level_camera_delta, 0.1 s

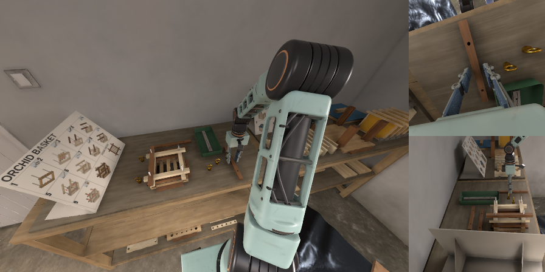R 158 584 501, -1 100 0, -97 -1 -23, 38. Base. Camera 630, 0 64 77, 100 0 0

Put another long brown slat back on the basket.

R500506499500500500500 B500500500
